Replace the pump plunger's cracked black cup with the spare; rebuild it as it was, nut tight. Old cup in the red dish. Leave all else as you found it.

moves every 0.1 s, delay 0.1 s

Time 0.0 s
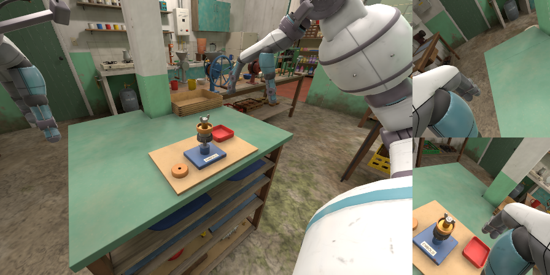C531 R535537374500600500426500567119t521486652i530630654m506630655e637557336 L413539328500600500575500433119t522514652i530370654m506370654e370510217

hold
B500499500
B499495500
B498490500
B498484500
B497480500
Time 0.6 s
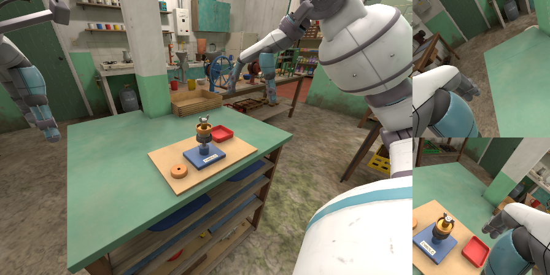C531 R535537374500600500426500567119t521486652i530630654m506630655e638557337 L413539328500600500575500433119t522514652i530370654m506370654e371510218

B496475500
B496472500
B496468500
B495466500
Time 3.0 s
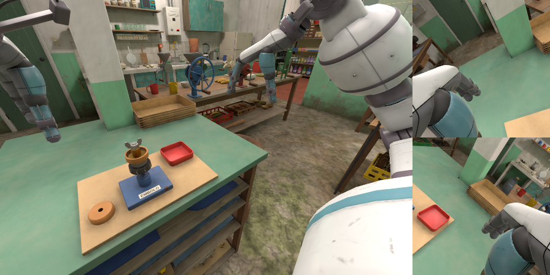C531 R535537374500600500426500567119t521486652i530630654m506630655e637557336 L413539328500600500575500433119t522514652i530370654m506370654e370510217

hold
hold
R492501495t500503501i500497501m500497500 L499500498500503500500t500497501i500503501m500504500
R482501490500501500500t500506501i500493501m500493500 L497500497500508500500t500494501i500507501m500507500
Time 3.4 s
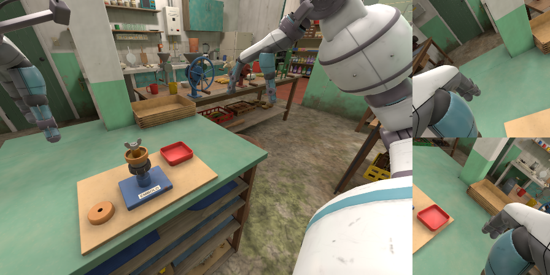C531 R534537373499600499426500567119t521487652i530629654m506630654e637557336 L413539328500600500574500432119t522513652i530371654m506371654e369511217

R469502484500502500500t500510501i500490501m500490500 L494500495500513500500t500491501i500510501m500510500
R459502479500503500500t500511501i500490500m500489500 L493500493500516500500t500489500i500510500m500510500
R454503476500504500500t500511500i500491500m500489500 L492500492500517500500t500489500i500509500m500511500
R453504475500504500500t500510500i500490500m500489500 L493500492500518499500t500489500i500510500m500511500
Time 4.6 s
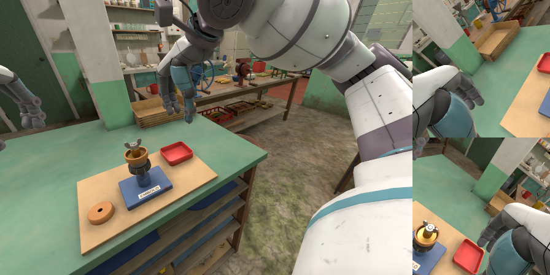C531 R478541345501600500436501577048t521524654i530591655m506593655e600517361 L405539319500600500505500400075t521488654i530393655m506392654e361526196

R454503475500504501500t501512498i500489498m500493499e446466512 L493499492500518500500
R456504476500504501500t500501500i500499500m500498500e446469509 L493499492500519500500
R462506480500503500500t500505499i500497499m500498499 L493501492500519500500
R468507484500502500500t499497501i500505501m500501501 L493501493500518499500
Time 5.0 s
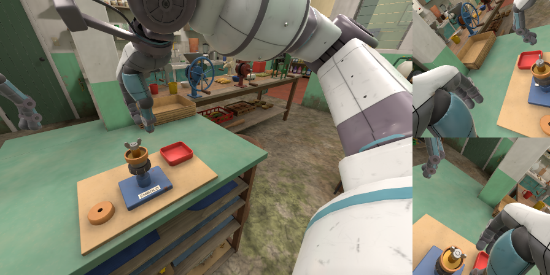C531 R460543336501600500441501581039t522528653i530587654m506588654e578504366 L402539316499600501478501402082t521493654i530391655m506391654e360531193

R478510488500501501500m500501500 L494500493499517499500
R487512492 L495499493499517500500
R495508497t500499500i500501500 L496500495499513500500
L497500497500509500500
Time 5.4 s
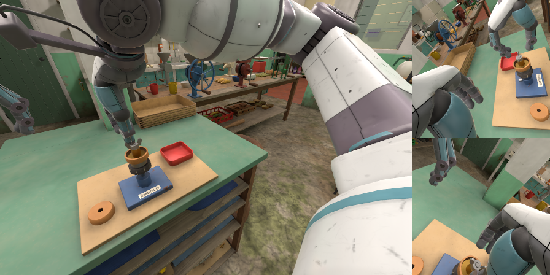C531 R453547332500600500442500581042t521527654i530589655m506589654e569501366 L399539313500600500456500410082t521493654i530391655m506391654e359535194

hold
hold
hold
R502507505t500503500i500498500m500499500
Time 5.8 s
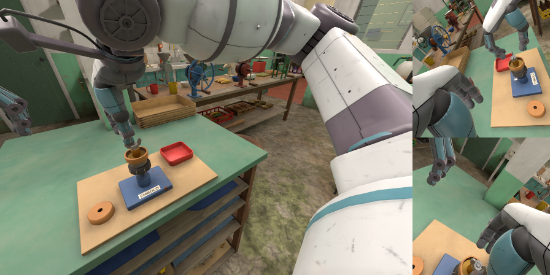C531 R453547332500600500441500581043t521527653i530589655m506589654e570501366 L398539312500600500453500412082t521493654i530391655m506391654e359536194

R503515509t500506500i500494500m500496501e506514504
R503520508m500496500
R501519505t500505500i500494500m500495500
R500513501t500505500i500494500m500495500
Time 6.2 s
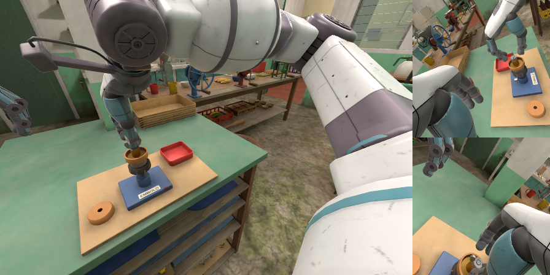C531 R454554335500600500441500581032t521532653i530583655m506585654e571506367 L399539312500600500453500412082t521493654i530391655m506391654e359535194

R500508500i500494500m500495500
R501504499t500504500i500494500m500495500 L500500499
Rt500505500i500494500m500495500 Le500497498
Rt500505500i500494500m500495500
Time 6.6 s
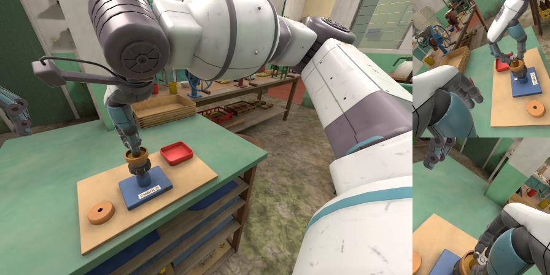C531 R454556335500600500441500581020t522538653i530576655m506579655e572506368 L398539312500600500453500412082t521493654i530391655m506391654e359535194

Rt500505500i500494500m500495500 L500500500500501500500
Rt500502500i500499500m500495500
Rt500500499m500495500
Ri500500499m500495500
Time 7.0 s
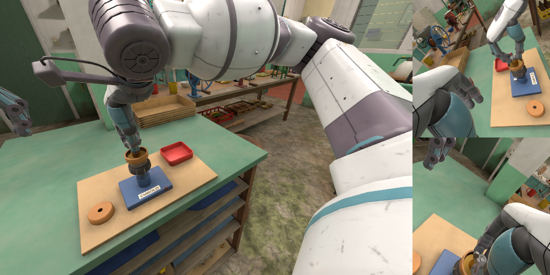C531 R454556335500600500441500581014t522540654i530574656m506573655e572506368 L398539312500600500452500412082t521493654i530391655m506391654e359535194

Rt500508498i500493498m500499499
R500500500t501518495i500486495m500496497
R500500500500498500500t502523493i499483494m500495496
R500500500500487500500m500494497
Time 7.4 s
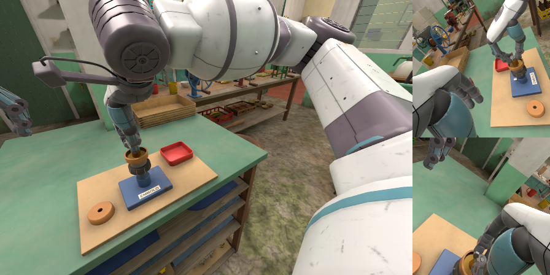C531 R454556335500600500441500581010t522542653i530572655m506572654e572507368 L398539312500600500452500412082t521493654i530391655m506391654e359535194

R501500500500474500500t502524492i499483494m501493497
R502500501500464500500t502522493i500484495m501494498e532526499
R502500501500460500500t502523492i500483494
R501500501499461500500t502526491i499481493m500492497
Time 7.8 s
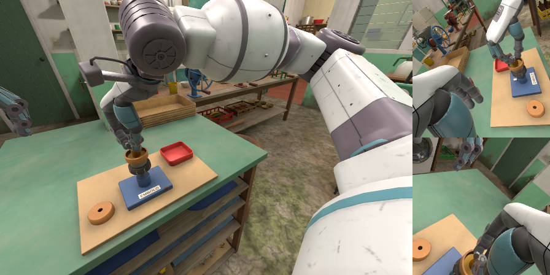C531 R454556335501600501411500546009t522542653i531572655m506572654e583515367 L398539312500600500452500412082t521493654i530391655m506391654e359535194

R501500501499467501500t503528489i498480492m500491496
R500500502499480501500
R500500502
hold
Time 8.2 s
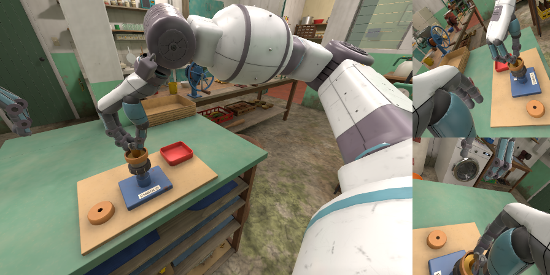C531 R454556335500600500401500516009t522543653i530572655m505571654e588519367 L398539312500600500452500412082t521493654i530391655m506391654e359535194

hold
Rt501522492i500485494m501494497
Rt500507498i500495498m500498499
Rt500499500i499500500m500501500
Ri499501500
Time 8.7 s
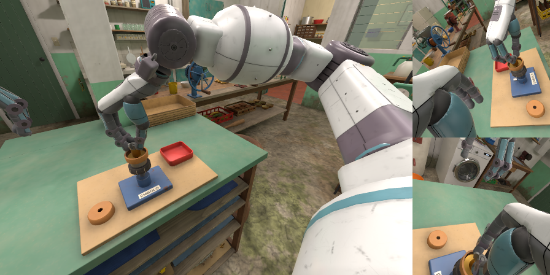C531 R454556335500600500401500516010t522542653i531572655m505571654e588519367 L398539312500600500452500412082t521493654i530391655m506391654e359535194

Rm500501500
Rt500500499i500501500m500501500
Rt500498500i500502500m500503500
Rt499494500i500508499m500507500
Rt499490500i500512499m500510500
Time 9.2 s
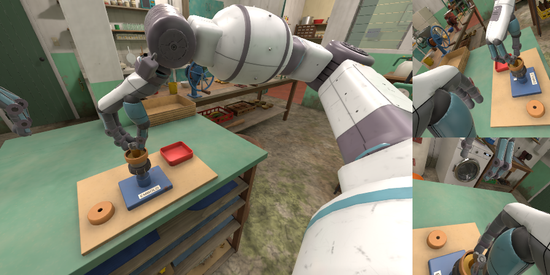C531 R454556335500600500401500516016t523539653i530576655m505574654e588519366 L398539312500600500452500412082t521493654i530391655m506391654e359535194

Rt499489500i500512499m501511500
Rt499490500i500510500m501511500
Rt500495500i500505500
hold
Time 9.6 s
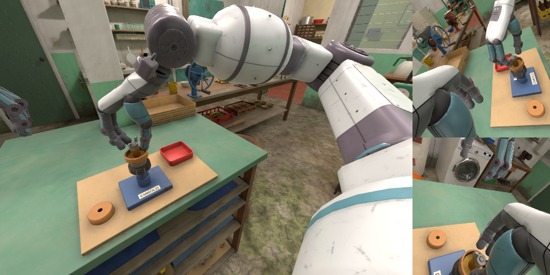C531 R454556335500600500401500516041t521527653i530589654m506588654e588519366 L398539312500600500452500412082t521493654i530391655m506391654e359535194

hold
R499499501
R494497508e495501502
R487495515e489499503
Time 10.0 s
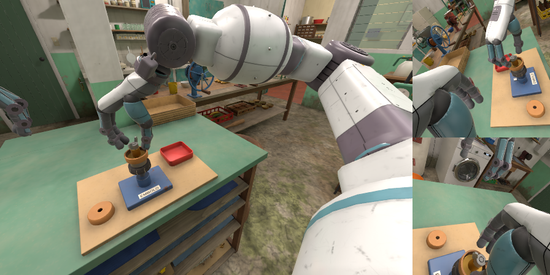C531 R453555337500600500401500516044t521526653i530590654m506590654e587519367 L398539312500600500452500412082t521493654i530391655m506391654e359535194

R482497518e486498504
R480499516
R477500506
R477500495
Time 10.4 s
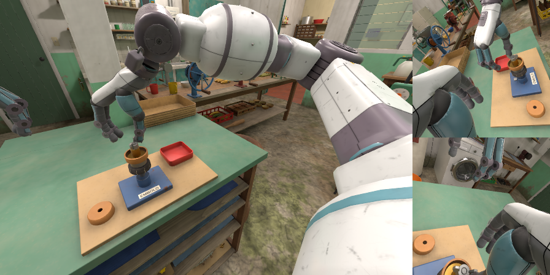C531 R446554342500600500401500516047t522523653i530590654m506590654e580517368 L398539312500600500452500412082t521493654i530391655m506391654e359535194

R482499483
R491499476t501504500
R504500475e496498500
R515500479
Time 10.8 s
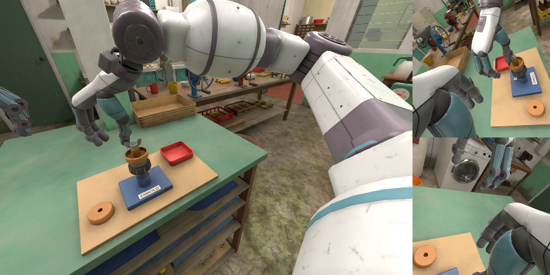C531 R441554335500600500401500516042t519528653i530590654m506590654e575514369 L399539312500600500452500412082t521493654i530391655m506391654e360535194

R523500490t503500500
R526500501t503498500
R521500514t502496500
R513500522t500495500
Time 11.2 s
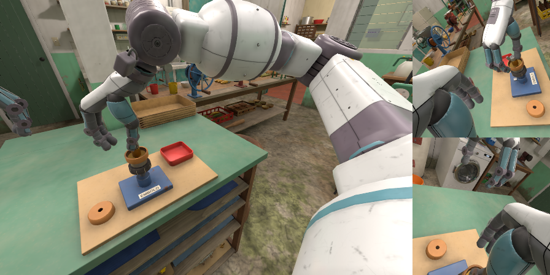C531 R450554334499600500401499516041t524529653i530590654m506590654e583516368 L398539312500600500452500412082t521493654i530391655m506391654e359535194

R500500525t498495500
R489500522e494504503
R479500514t496498500
R474500503t496501500
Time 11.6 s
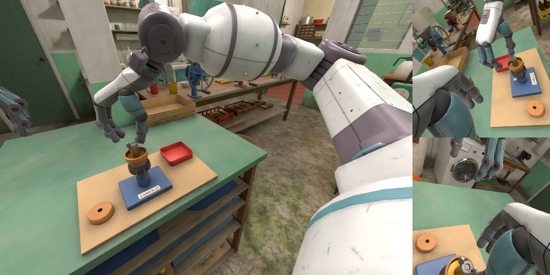C531 R447554342500600500401500516048t523522653i530590654m506590654e582518368 L398539312500600500452500412082t521493654i530391655m506391654e359535194

R477500491t497503500
R484500481t499505500
R496499475t501506500
R508499475
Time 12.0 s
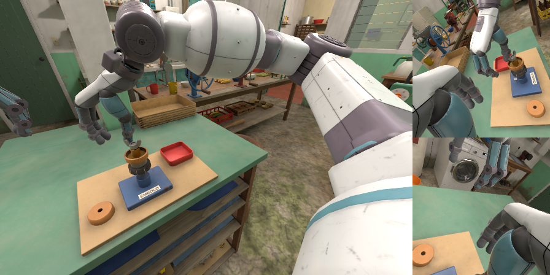C531 R441554336500600500401500516045t517525653i530590654m506590654e574514369 L398539312500600500452500412082t521493654i530391655m506391654e360535194

R518499482t505503500e512503498
R524500492t505499501e521508497
R525500505t504497501e525511496
R520500516t502496501e525511496
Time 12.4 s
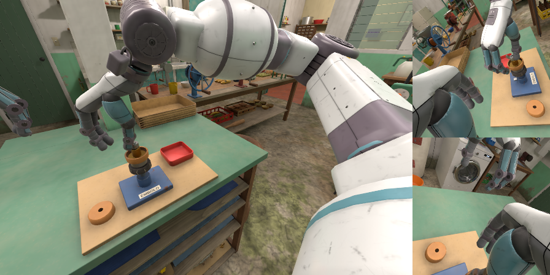C531 R449554333500600500401500516040t523530653i530590654m506590654e581516368 L398539312500600500452500412082t521493654i530391655m506391654e359535194

R509501523t500495500e515510498
R497501525t498495500
R484500520t496496500
R477500512t495499500
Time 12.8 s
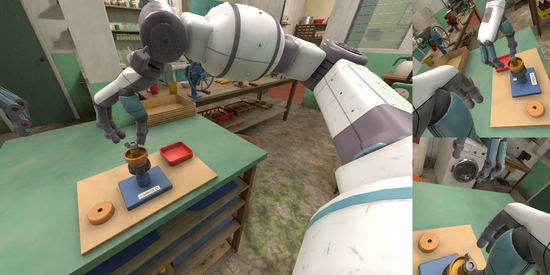C531 R449554341500600500401500516048t525522654i530590654m506590654e583518368 L398539312500600500452500412082t521493654i530391655m506391654e359535194

R475500499
R478500487t497504499
R488499478t499505499
R499499475t502506499e492497501
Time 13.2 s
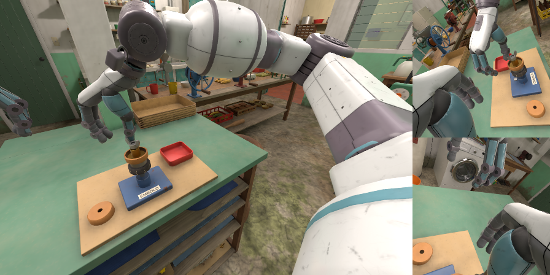C531 R441554338500600500401500516047t517523653i530590654m506590654e575514369 L398539312500600500452500412082t521493654i530391655m506391654e360535194

R512500478
R521500484t505502500
R525500496t505499501 L501499500
R524500508t504496501
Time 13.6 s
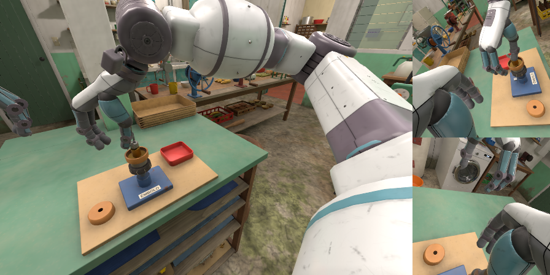C531 R447553332500600500401500516039t522531652i530590654m506590654e580515368 L399539312500600500452500412082t521493654i530391655m506391654e360535194

R516500519t502495501
R506501525t499495501
R493501523t497495501e499506502
R486501516t496497501
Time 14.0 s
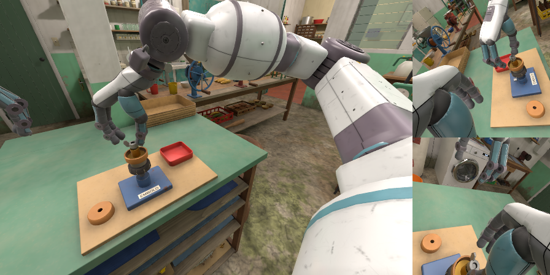C531 R450553340500600500401500516045t524525654i530590654m506590654e585518367 L398539312500600500452500412082t521493654i530391655m506391654e359535194

R501504495t497500500
R521506478
R522504479
R510500491t500501499
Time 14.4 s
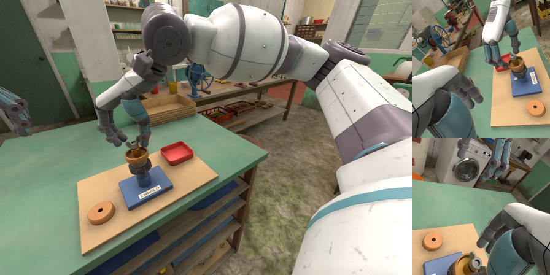C531 R454555335499600500401499516045t521525654i530590654m506590654e588519367 L398539312500600500452500412082t521493654i530391655m506391654e359535194

hold
Rt500501500
R499501501
hold
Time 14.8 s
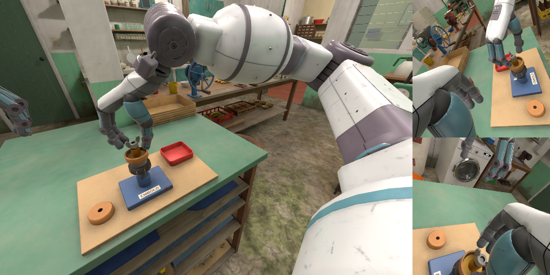C531 R455555335500600500401500516044t521526653i530590654m506590654e588519366 L399539312500600500452500412082t521493654i530391655m506391654e360535194

hold
hold
R499501500500509500500t500504500i500497500m500497500
R499501500500518500500t500505500i500495500m500496500e493495501
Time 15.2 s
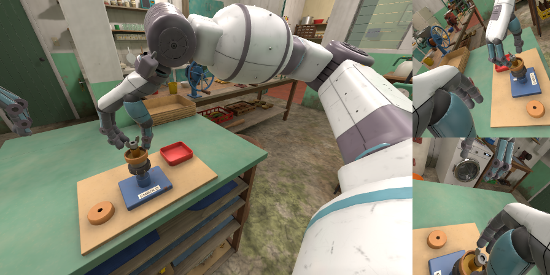C531 R455555335500600500402500521043t521527653i530590654m506589654e588518366 L399539312500600500452500412082t521493654i530391655m506391654e359535194

R499500500500523500500t500505500m500496500
R500499500500522500500t500505500i500495500m500496500
R500498500501513500500t500504500i500495500m500496500
R500499500501505500500t500504500m500496500
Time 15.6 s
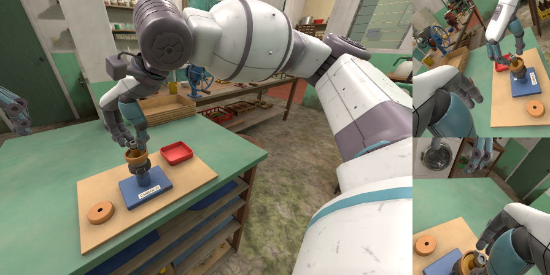C531 R455555335500600500412500547031t521533653i530583654m506584654e584514367 L399539312500600500452500412082t521493654i530391655m506391654e360535194

Rt500504500i500495500m500496500
Rt500504500i500495500m500496500
Rt500505500i500495500m500496500
Rt500505500i500495500m500496500
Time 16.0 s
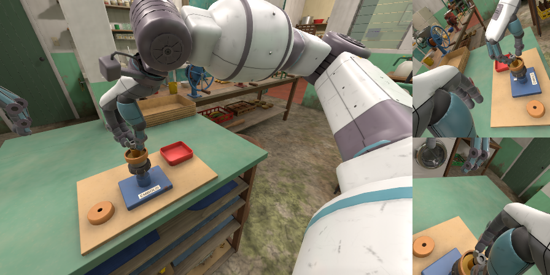C531 R454555335500600500412500548020t521538653i530577655m506579654e584514367 L399539312500600500452500412082t521493654i530391655m506391654e359535194

Rt500505500i500495500m500496500
Rt500500499i500495500m500496500
Ri500500499m500496501
Ri500501499m500496500
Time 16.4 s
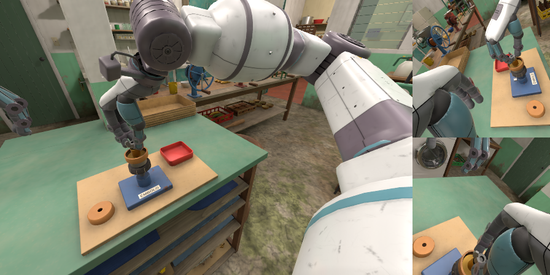C531 R454555335500600500412500548015t521539653i530574655m506574654e584514367 L399539312500600500452500412082t521493654i530391655m506391654e359535194

Rm500495500
R500500500500499500500t500499500m500494499
R500500500500494500500t500502500i500499500m500499499
R500500500500489500500t501508499i500496499m500499499
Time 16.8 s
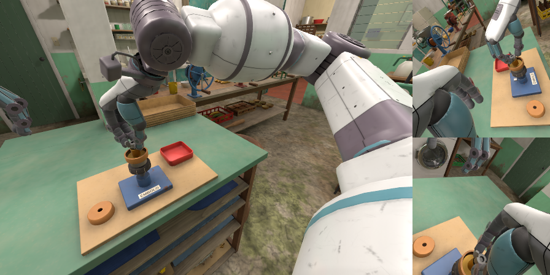C531 R454555335500600500410500544015t521538653i530576654m506570655e584515367 L399539312500600500452500412082t521493654i530391655m506391654e360535194

R501500500500485500500t501510497i500494498m500498498
R501499500500484500500t501510497i500494498m500497498
R500497500499488500500t501511497i500493498m500496498
R500496500499493500500t501513496i499491497m500495498e502506501
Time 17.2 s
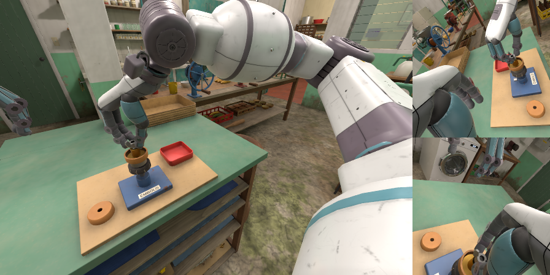C531 R455554335500600500403500525011t522541652i530575654m506570654e587517366 L399539312500600500452500412082t521493654i530391655m506391654e359535194

R500495500
R500495500i499490497 L501500501
R500493500 L509501503
R500490500 L519502507
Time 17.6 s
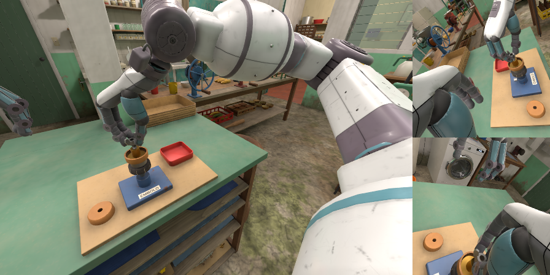C531 R455552335500600500403500523010t522542652i530575654m505570653e587517367 L400539313500600500452500412082t521493654i530391655m506391654e360535195

R501485502 L533504513
R504482506 L543505517e504495522
R511491520 L549505520e506491527
R518505534 L550505520
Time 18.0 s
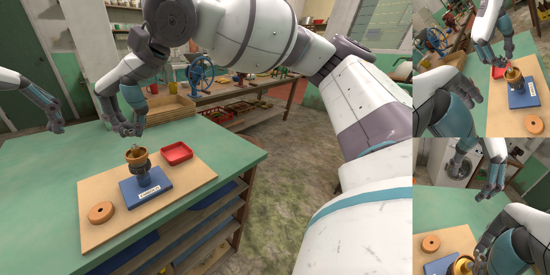C531 R457547339500600500403500523010t522542652i530575654m505569653e590517366 L416541319500600500452500412082t521493654i530391655m506391654e362533204

R521517542 L551506521
R522523544500499500500 L551506521
R522525543t501515496i500488496 L550506520e512491534
R522525543t501517494i500487495m501495498 L548506519
